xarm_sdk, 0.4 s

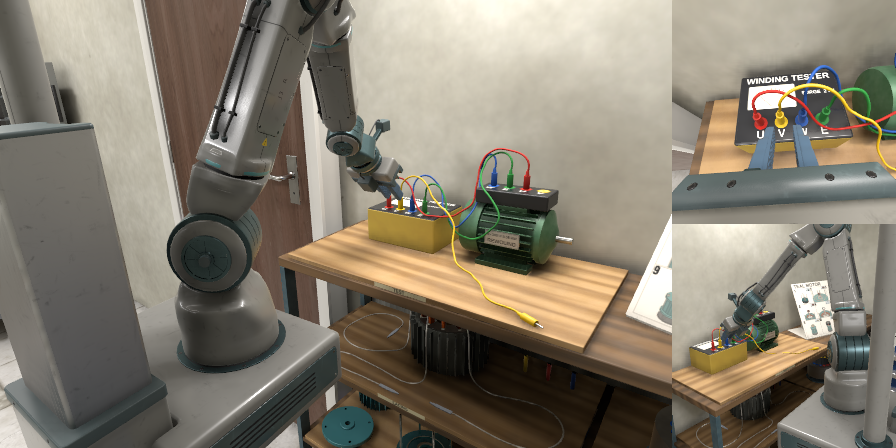R 564 6 146, 71 -6 -71, -8 -100 0, 22. Camera -292 -500 406, 74 59 -31, 61 -79 -6
arm.set_servo_cartesian([563.8, 5.6, 145.7, 179.8, -45.0, -4.3])
arm.set_gripper_position(171)

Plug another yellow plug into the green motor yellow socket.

arm.set_servo_cartesian([547.3, -8.4, 155.0, 176.9, -41.2, -0.2])
